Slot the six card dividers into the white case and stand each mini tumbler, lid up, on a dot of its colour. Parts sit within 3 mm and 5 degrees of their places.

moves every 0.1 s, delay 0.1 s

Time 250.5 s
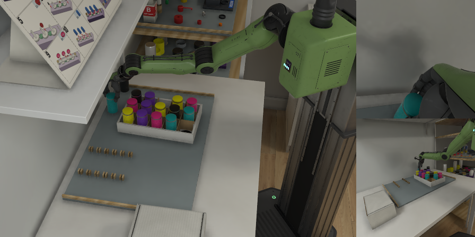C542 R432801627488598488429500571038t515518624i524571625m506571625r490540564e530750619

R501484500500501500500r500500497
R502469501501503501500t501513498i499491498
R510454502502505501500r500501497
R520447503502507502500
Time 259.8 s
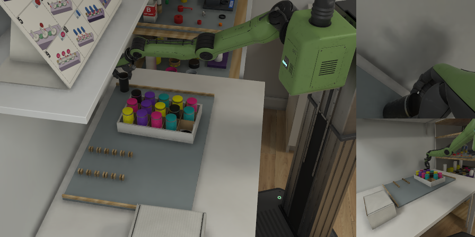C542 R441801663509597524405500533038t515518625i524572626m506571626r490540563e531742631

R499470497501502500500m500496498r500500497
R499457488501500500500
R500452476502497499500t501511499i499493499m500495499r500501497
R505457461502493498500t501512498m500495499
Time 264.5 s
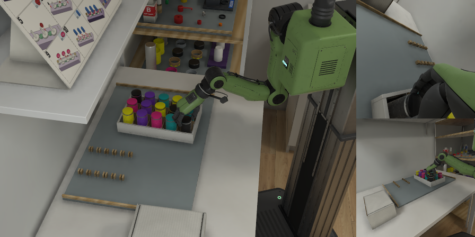C542 R509798585487597522412499452041t516516624i524573626m506571625r490543556e599781608

R500497500t500493500i500509500m500510500r500499502
R499485499i500509500m500510500r500498506
R499471499t499496500r500497507
R499458500500501500500r500498506
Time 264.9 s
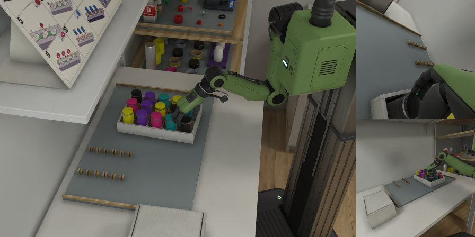C542 R509794585487597522412499452057t516510624i524582626m506582625r490542560e595781608

R500452500r500499504
R501458500500501500500m500501500
R501469500r500500502
R501483501
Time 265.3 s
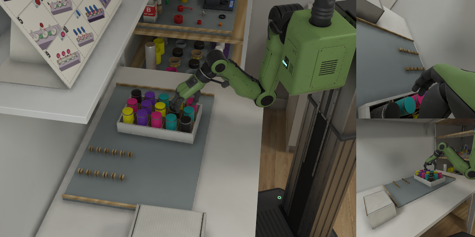C542 R509778585487597522412499453059t515510624i524584625m506583625r490540565e585780605

hold
hold
hold
hold
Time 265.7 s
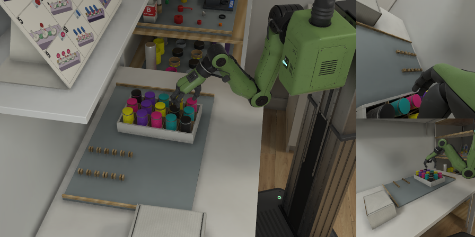C542 R510773585487597522412499453059t515510624i524584625m506584625r490540566e582780604

hold
hold
hold
hold
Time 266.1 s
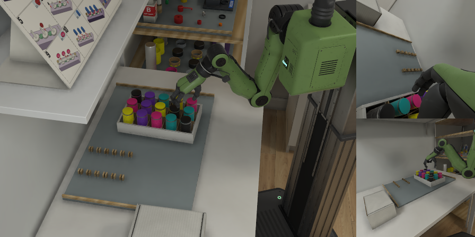C542 R510773585487597522412499453059t515510624i524584625m506584625r490540566e582780605

hold
hold
hold
hold
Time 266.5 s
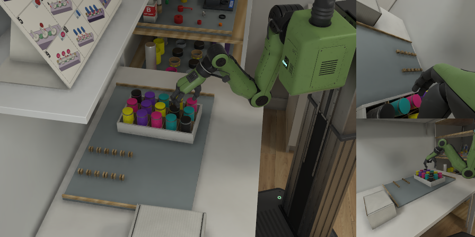C542 R510773585487597522412499453059t515510624i524584625m506584625r490540566e582780605

done
